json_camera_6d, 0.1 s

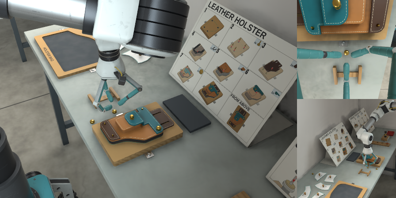R -110 34 1033, 0 77 64, -100 -2 2, 25, tips 0 -19 167, 16 9 168, -17 9 167. Base. Camera 704, 0 -76 -64
{"arm": {"position": [-0.110, 0.034, 1.033], "rotation": [-0.025, 0.644, -0.765, -1.000, -0.018, 0.017], "gripper": 0.025, "thumb": [0.000, -0.019, 0.167], "index": [0.016, 0.009, 0.168], "middle": [-0.017, 0.009, 0.167]}, "base": [0.000, 0.000, 0.000]}

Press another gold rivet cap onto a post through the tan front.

{"arm": {"position": [-0.111, 0.040, 1.038], "rotation": [-0.025, 0.644, -0.765, -1.000, -0.018, 0.017], "gripper": 0.025, "thumb": [0.000, -0.019, 0.167], "index": [0.016, 0.009, 0.168], "middle": [-0.016, 0.009, 0.168]}, "base": [0.000, 0.000, 0.000]}
